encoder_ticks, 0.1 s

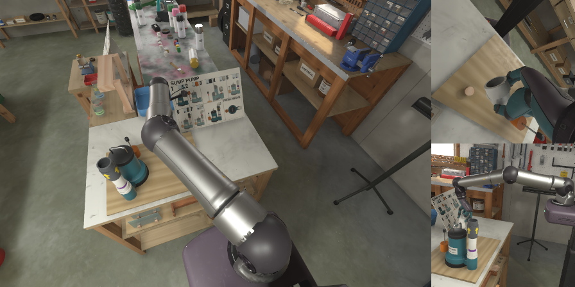R joints -24 80 -51 39 -125 -92 -12, 680 109 1035, 35 13 -93, -94 -2 -35, 37, tips 14 21 124, 23 73 125, 7 72 125, -10 43 56, -22 42 51. Torso joints 887. Base. Camera 14 128 1765, 57 -22 -80, -36 -93 0
1777,2959,1471,2497,629,1003,1913,37,14,21,124,23,73,125,7,72,125,-10,43,56,-22,42,51,887,0,0,2048

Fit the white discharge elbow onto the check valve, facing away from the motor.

1732,2892,1459,2538,649,949,2083,22,19,64,106,21,49,118,5,50,116,-10,43,56,-21,42,51,887,0,0,2048
